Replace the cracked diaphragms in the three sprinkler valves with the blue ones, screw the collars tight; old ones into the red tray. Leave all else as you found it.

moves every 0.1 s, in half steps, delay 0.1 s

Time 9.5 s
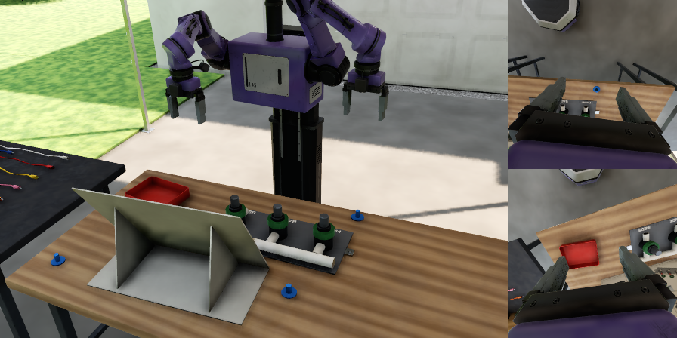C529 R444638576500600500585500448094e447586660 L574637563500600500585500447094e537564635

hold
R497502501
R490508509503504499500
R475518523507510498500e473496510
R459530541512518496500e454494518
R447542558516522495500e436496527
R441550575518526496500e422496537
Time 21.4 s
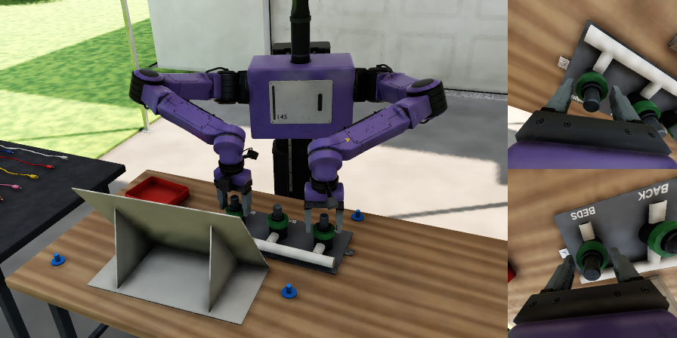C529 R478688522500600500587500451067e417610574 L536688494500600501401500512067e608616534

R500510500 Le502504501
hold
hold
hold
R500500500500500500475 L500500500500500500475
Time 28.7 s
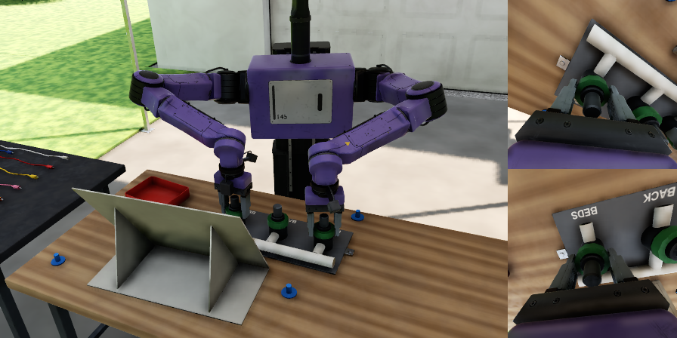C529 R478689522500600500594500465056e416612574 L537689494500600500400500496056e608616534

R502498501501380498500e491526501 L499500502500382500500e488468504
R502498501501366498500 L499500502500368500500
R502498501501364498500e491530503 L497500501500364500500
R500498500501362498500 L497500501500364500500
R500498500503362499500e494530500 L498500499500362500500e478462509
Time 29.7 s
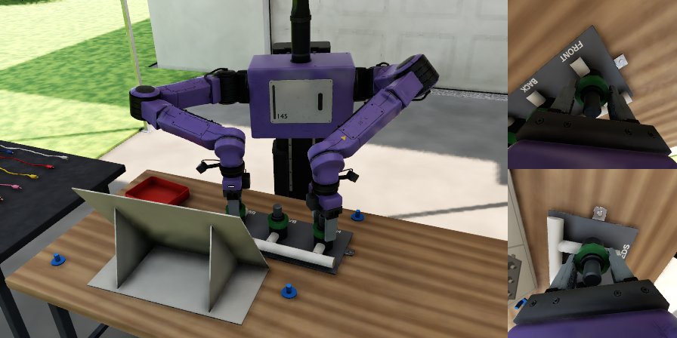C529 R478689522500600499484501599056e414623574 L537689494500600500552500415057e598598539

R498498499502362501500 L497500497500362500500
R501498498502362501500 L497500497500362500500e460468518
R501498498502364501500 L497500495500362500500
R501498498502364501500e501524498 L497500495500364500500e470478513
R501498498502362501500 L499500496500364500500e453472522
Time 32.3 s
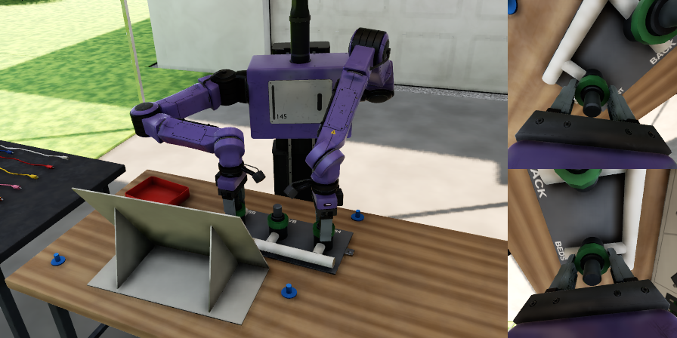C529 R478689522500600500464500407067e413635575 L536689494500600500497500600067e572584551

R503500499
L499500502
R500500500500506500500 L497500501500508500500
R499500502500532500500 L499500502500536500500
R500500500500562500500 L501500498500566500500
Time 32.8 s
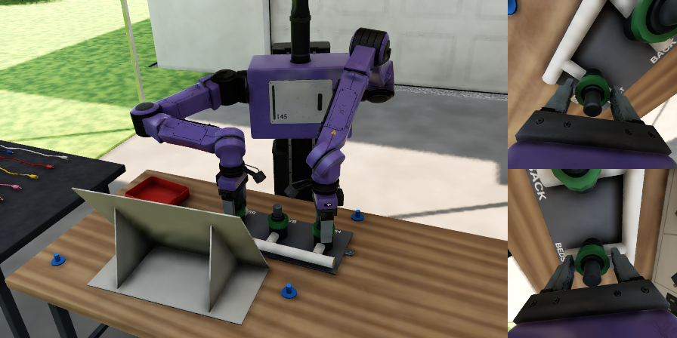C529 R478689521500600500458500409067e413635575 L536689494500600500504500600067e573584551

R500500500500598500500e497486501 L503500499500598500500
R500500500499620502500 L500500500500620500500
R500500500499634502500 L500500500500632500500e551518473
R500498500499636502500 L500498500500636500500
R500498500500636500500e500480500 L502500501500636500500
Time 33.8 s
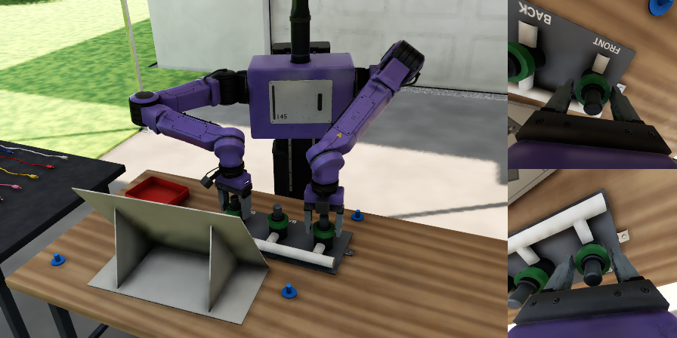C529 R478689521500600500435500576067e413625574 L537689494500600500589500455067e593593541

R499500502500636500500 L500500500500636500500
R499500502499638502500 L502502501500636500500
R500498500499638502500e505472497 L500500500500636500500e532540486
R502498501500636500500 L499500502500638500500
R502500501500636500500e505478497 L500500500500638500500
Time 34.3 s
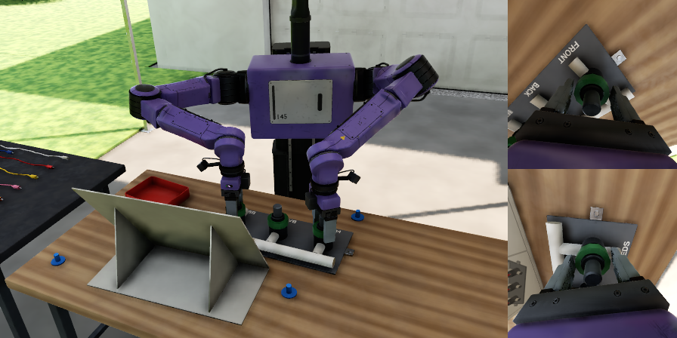C529 R478689522500600500536500593067e414620574 L537689494500600500502500400067e601603537

R500500500500636500500 L500500500500636500500
R500500500500636500500e507476498 L500500500500636500500e525542489
R500500500500636500500 L500500500500636500500
R500500500500638500500e504476501 L500500500499636502500
R500500500500634500500 L500500500499632502500
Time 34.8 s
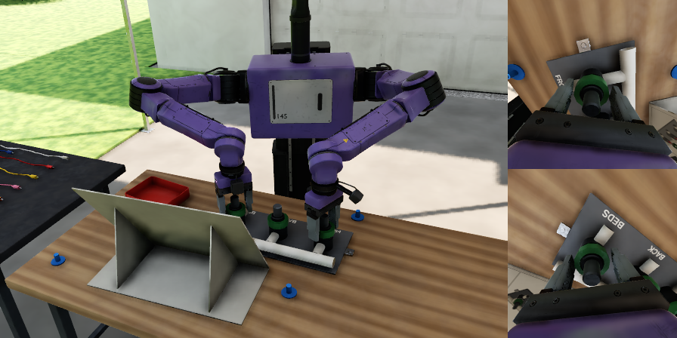C529 R478689521500600500599500512067e416614574 L537689494500600500413500451067e606611535

R500498500500616500500 L500502500500616500500e514534496
R500498500500590500500 L500500500500590500500
R500500500500554500500 L500500500500554500500
R500500500500524500475 L502500501500524500475
L499500502
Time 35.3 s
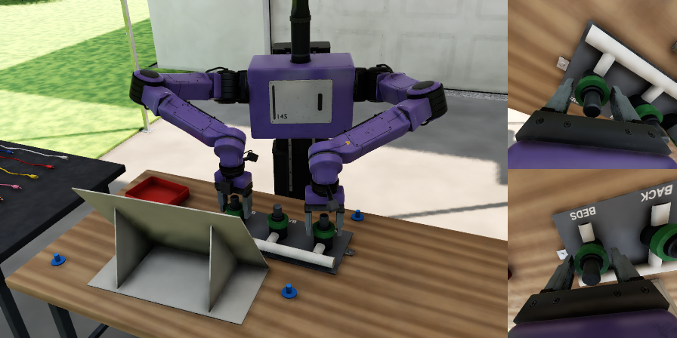C529 R478689521500600500587500451059e417609573 L537689494500600500401500513057e608616534

hold
hold
R500498500499492497500 L499500502500492500500
R500498500499466497500e492516504 L499500502500466500500
R500498500501436498500 L499500502500436500500
R502498501501402498500e491526501 L499500502500402500500e492478504
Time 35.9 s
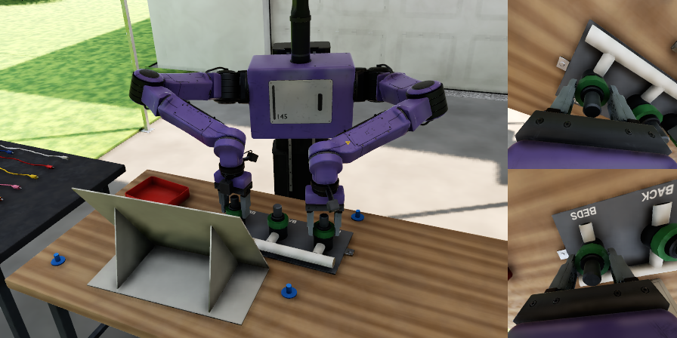C529 R478689522500600500592501461057e416611574 L537689494500600500400500501057e608615534

R502498501501380498500 L499500502500380500500
R502498501501368498500e491530503 L499500502500368500500e485466506
R502498501501364498500 L497500501500364500500
R502498501501362498500e491530501 L497500501500362500500e478462508
R500498500501362498500 L497500501500362500500
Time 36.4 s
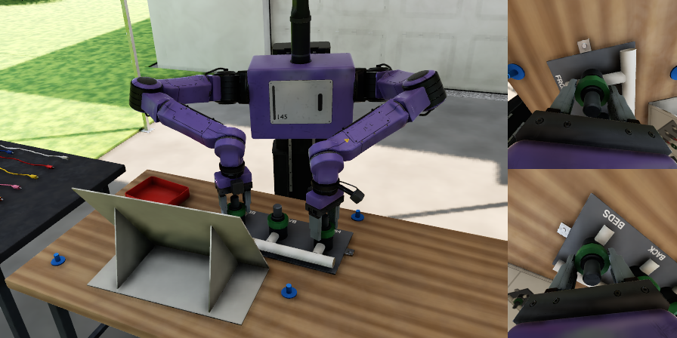C529 R478689522499600500585501553057e415617574 L537689494500600500442500418057e604607536

R500498500503362499500e493528502 L498500499500362500500e475460511
R500498500503364499500 L496500499500364500500
R500498500503364499500e496526501 L496500499500364500500e468464513
R500498500503364499500 L496500499500364500500
R500498500503362499500e501524498 L497500497500362500500
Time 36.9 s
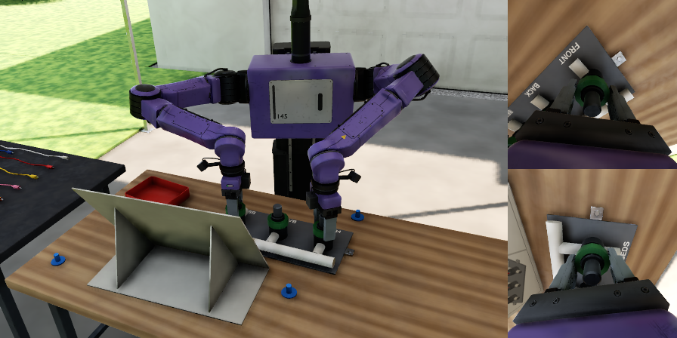C529 R478689522500600499493501600057e413623574 L537688494500600500545500410057e598598539

R501498498502362501500 L497500497500362500500
R501498498502362501500e501524498 L497500497500362500500e458466518
R501498498502364501500 L497500495500362500500
R501498498502364501500e501524498 L497500495500362500500
R501498498502364501500 L499500496500364500500
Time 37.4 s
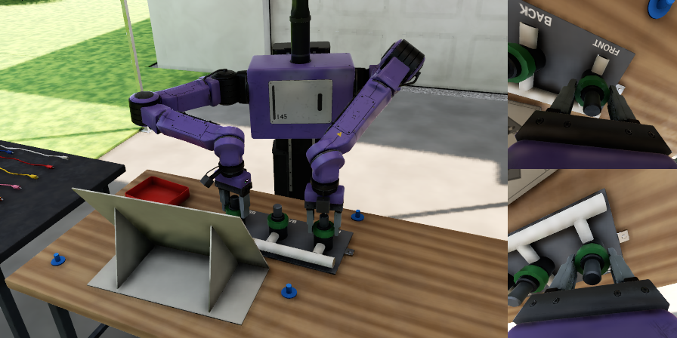C529 R478688522501600499408501540057e413628575 L537688495500600500600500498057e589589543

R501498498502362501500 L499500496500364500500e453476522
R501498498499362502500e503522499 L499500496500362500500
R501498498499362502500 L499500496500362500500
R501498498500368500500e502528501 L501500496500368500500
R503498499500384500500 L501500496501384498500
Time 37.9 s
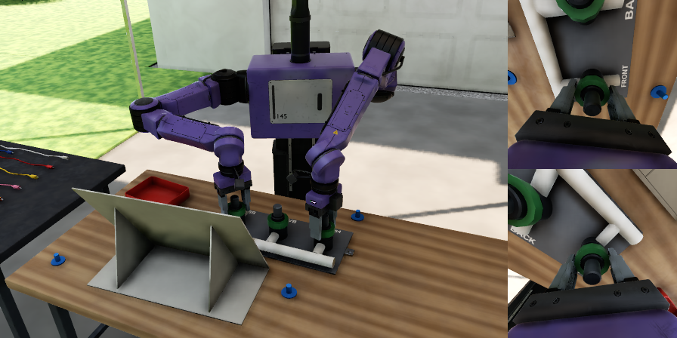C529 R478688522500600500422501438057e413633575 L536688494500600500549500587057e577584549

R503498499500410500500 L501500496501408498500
R503498499500446500500 L503500497501446498500
hold
R503498499500494500500
L503500497500500500500
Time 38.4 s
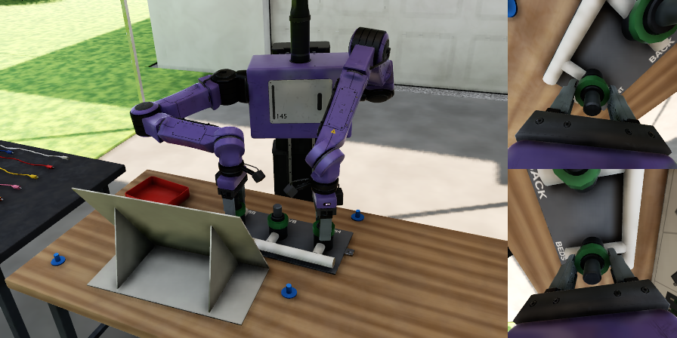C529 R478688522500600500463501407057e413635575 L536688494500600500498500600057e572583552

hold
hold
R503500499500500500500 L503500499500500500500 B500500500
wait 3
R503500499500500500510 L503500499500502500510
hold
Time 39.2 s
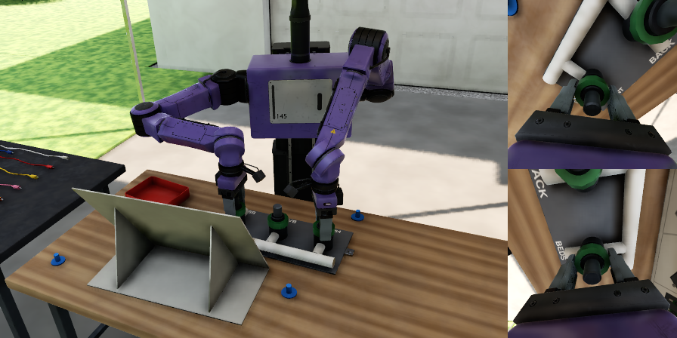C529 R478688522500600501464501407057e413635575 L536688494500600500498500600058e572583552

hold
hold
R497500501500504500500 L497500501500504500500
R497500501500528500500 L497500501500526500500
R500500500500558500500 L500500500500556500500
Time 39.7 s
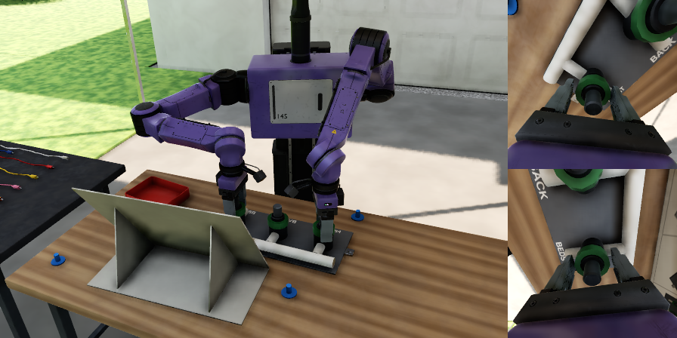C529 R478688521500600501463501407067e413635575 L537688494500600500500500600067e573583551

R502498501499592502500e501488498 L503500499500592500500
R502498501499616502500 L503500499500618500500
R502500501499630502500 L500500500500632500500e551516473
R500500500500636500500 L500500500500636500500
R500500500500638500500 L500500500500636500500
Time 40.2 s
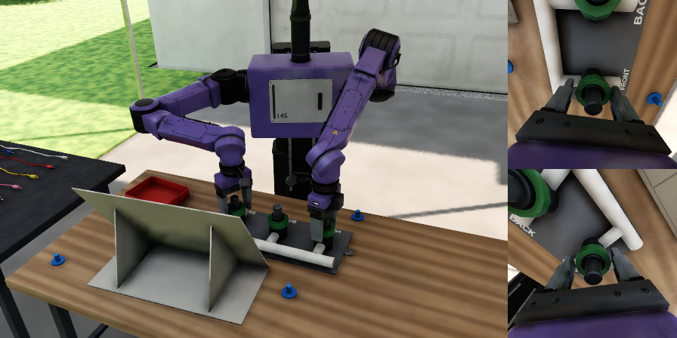C529 R478688522500600500407500463067e413631574 L536688494500600500572500569067e582586546

R500498500500638500500e500478500 L500498500500636500500e550526477
R500500500500638500500 L500500500500636500500
R500500500500636500500e500484500 L502500501500636500500
R500498500499636502500 L500500500500636500500
R500498500499636502500 L500500500500636500500e545538479
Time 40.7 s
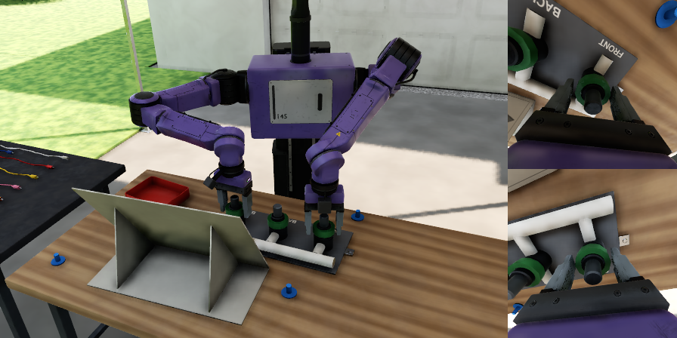C529 R478688522500600500424500565067e413625574 L537688494500600500595500469067e593592541

R500500500499636502500 L500500500500636500500
R500500500500638500500e503480499 L502500501500636500500
R500500500500636500500 L500500500500636500500
R499500502500636500500 L499502502500636500500e530542485
R500500500500636500500 L499500502500636500500
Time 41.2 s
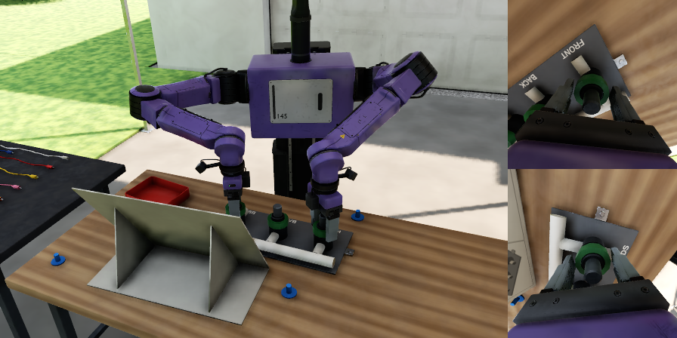C529 R478688521500600500521500598067e414620574 L537688494500600500517500401067e601601537

R500500500500638500500e504478499 L502500501500636500500
R500498500500638500500 L500500500500636500500
R499500502500636500500e504478499 L500500500500636500500e522544491
R500498500500636500500 L500500500500636500500
R500500500500634500500e506474500 L500500500500634500500
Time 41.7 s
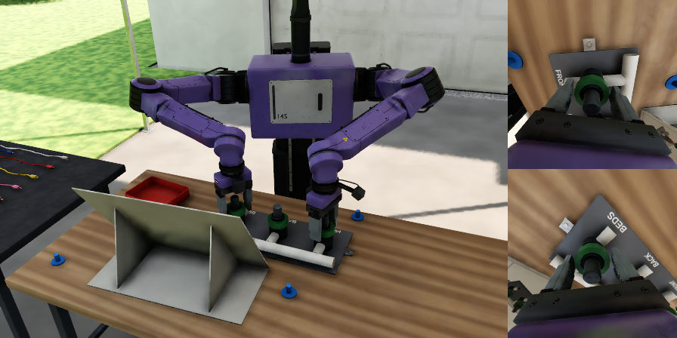C529 R478688522500600500596500527067e415614574 L537688494500600500421500439067e606611535

R500498500500620500500 L500500500500620500500
R500500500500598500500 L500500500499598502500
R500500500500562500500e505492497 L500500500500560500500
R500500500500528500475 L500500500500528500475
hold
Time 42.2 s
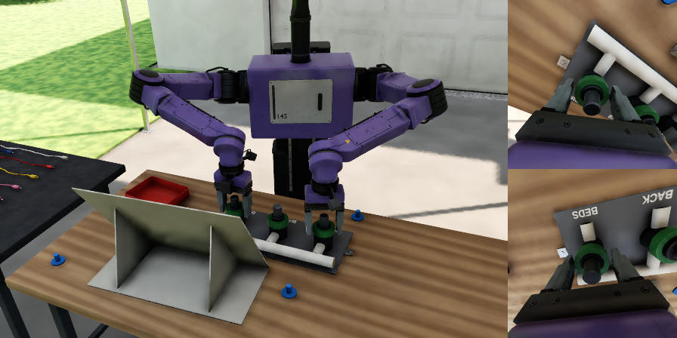C529 R478688522500600500588500452066e417610574 L537688494500600500401500511067e608615534

hold
hold
R500498500500496500500 L500500500500496500500
R500498500500474500500 L500500500500474500500e500500500
R500498500498444499500 L500500500500444500500
R502498501501408498500 L500500500500408500500
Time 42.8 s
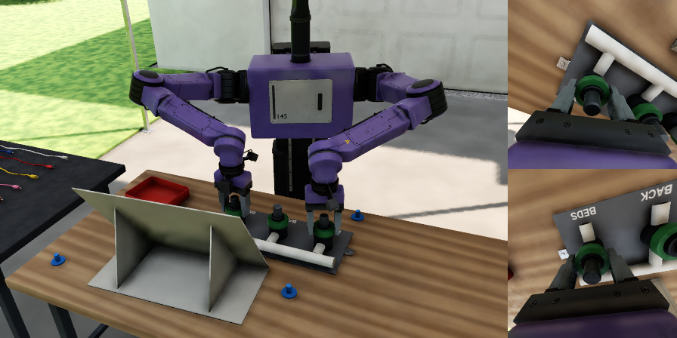C529 R478688522500600500591501459057e416611574 L537688494500600500400500503057e608615534

R502498501501384498500e491524501 L500500500500384500500e487466506
R502498501501370498500 L500500500500368500500
R502498501501364498500e491532503 L498500499500364500500e485464508
R500498500501362498500 L498500499500362500500
R500498500501362498500e493528502 L498500499500364500500e480466508
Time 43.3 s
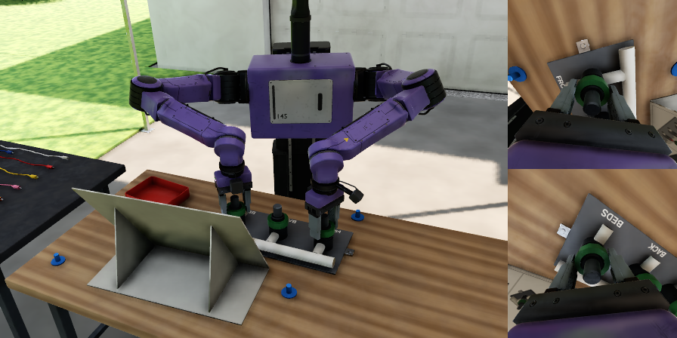C529 R478688522499600500587501550057e415617574 L537688494500600500439500421057e604607536

R500498500503364499500 L498500499500364500500
R500498500503364499500e496528501 L498500499500364500500
R500498500503364499500 L496500499500362500500
R500498500503362499500 L497500497500362500500e466462514
R500498500503362499500e498526499 L497500497500362500500
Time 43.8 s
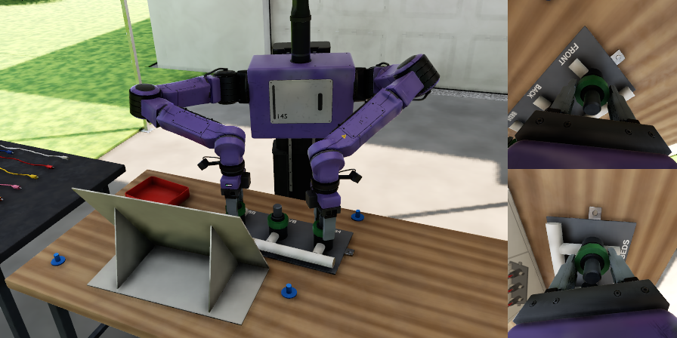C529 R478688522500600499497501600057e414622574 L537688494500600500541500409057e598597539

R500498500502362501500 L497500497500364500500
R501498498502364501500 L497500497500364500500e458464520
R501498498502364501500 L497500495500364500500
R501498498502364501500e499520497 L499500496500362500500
R501498498502362501500 L499500496501362498500
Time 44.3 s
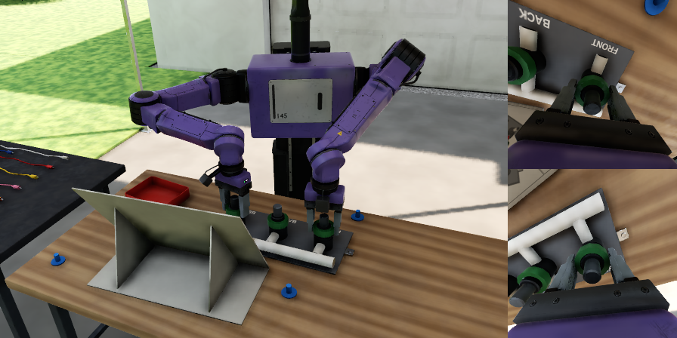C529 R478688522501600500410501544057e413627575 L537688495500600500600500493057e589589543

R501498498501362503500e503524499 L499498496501362498500e450476523
R501498498499362502500 L499498496501364498500
R501496498499364502500 L499498496501364498500
R501496498499366502500e503522499 L501496496501366498500e447484526
R503496499500380500500 L501496496501380498500
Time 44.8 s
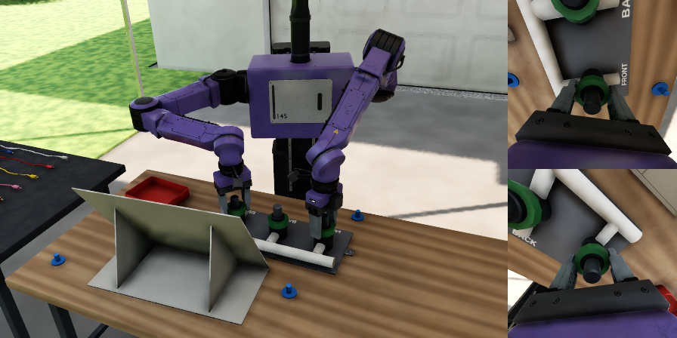C529 R478688522500600500419501442057e413632575 L536688494499600500553500585057e577584549

R503498499500402500500 L501496498501402498500
R503500499500438500500 L501498498498438499500
R500500500
hold
hold
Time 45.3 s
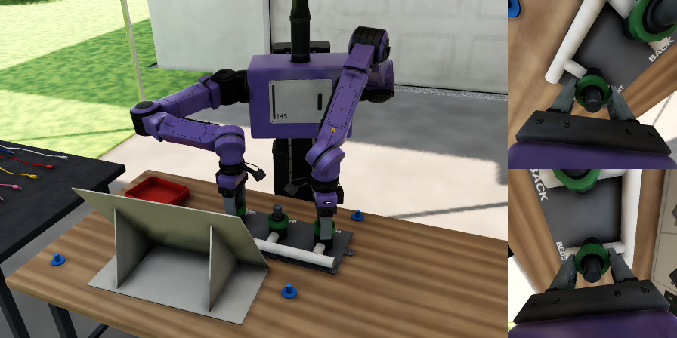C529 R478687521500600500463500407057e413634575 L537687494500600500498500600057e572583552

hold
L500500500500500500510
hold
hold
hold
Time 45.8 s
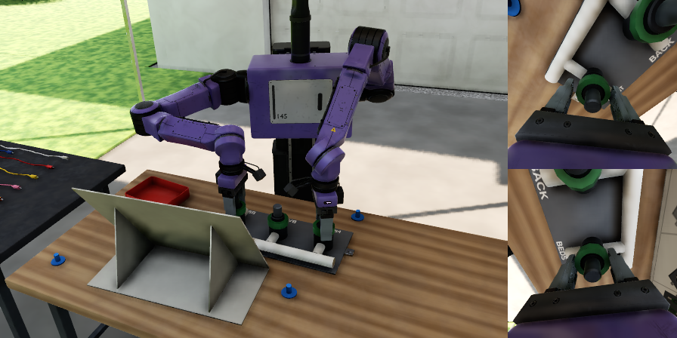C529 R478687522500600500463500407057e413634575 L537687494500600500498500600067e572583552

L500496500
L500484500
L500474500
L500468500
L499474502
L500484500
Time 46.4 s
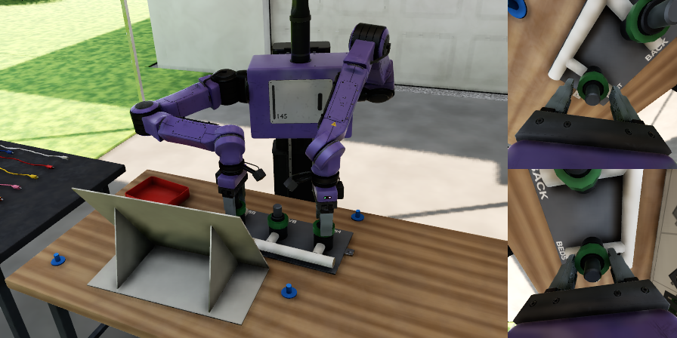C529 R478687522500600500463500407057e413634575 L537682494500600500498500600067e573580554

hold
hold
hold
L501500503502500501460
L501500503500500500460
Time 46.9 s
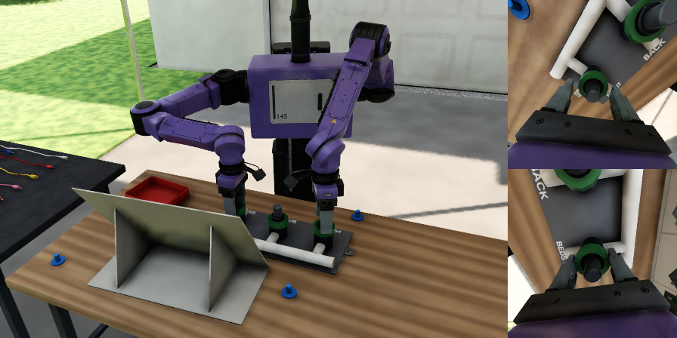C529 R478687522500600500463500407057e413634575 L537681494500600500498500600065e573580554

L500500500500500500460
L500500500500500500477
hold
hold
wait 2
R500498500500500500510 L500492500
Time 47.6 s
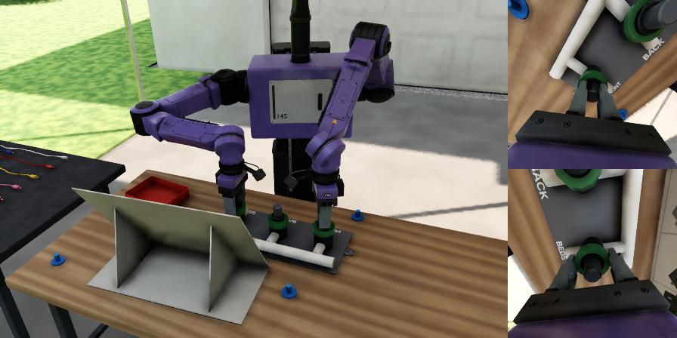C529 R478687522500600500463500407057e413634575 L537681494500600500498500600023e573580554

L500484500
L500480500
R500496500 L500484500
R500480500 L500488500e509498499
R502458501 L500488500
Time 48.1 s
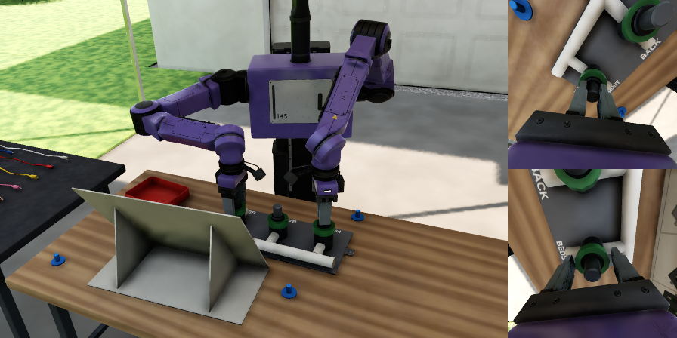C529 R478686522500600500463500407067e413634575 L536678494500600500498500600023e574579555

R507436498500506500500 L503470499
R520428492500518500492e513466479 L509448492
R550438477500552500500e537462453 L533430471e511486510
R585456459500586500493e563456431 L561430444e541496491
R611478446502612501500e589450416 L589450418
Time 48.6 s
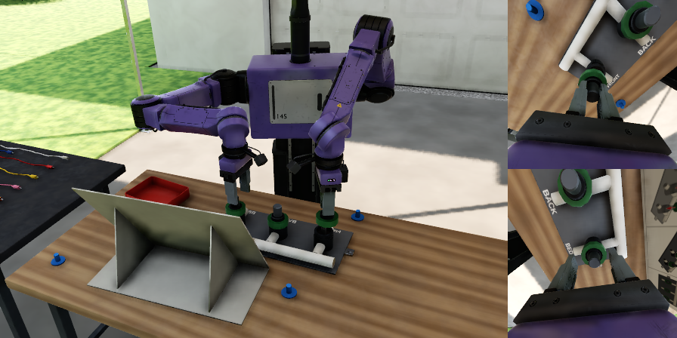C529 R485672518500600500439500421053e419626568 L541667490500600500498500600023e578577556

R622492440500622500493e601450420 L606476403
R625500441499626502500e608454429 L615496397
R622500444497626501493e616458438 L612500398
R620500445498626499500e621462448 L609500402
R620504443496624499493e628466459 L603500406
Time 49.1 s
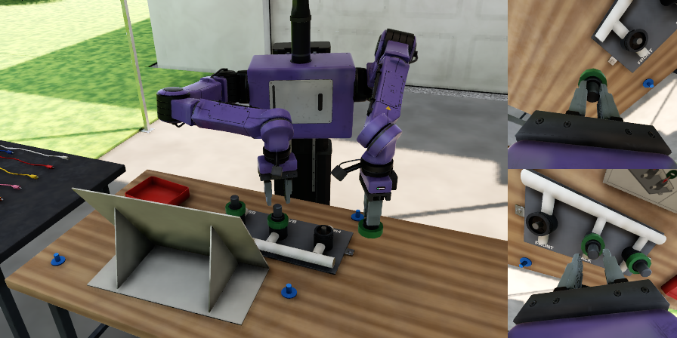C529 R513671505499600501400499506039e444615552 L566664467500600501498499600023e590588544

R618510443496622499500e631474468 L586500421
R611518446497614501500e630488478 L564502441
R585526459498588499500 L534500467
R557530475496560499500
R527522488496530499500 L498496499
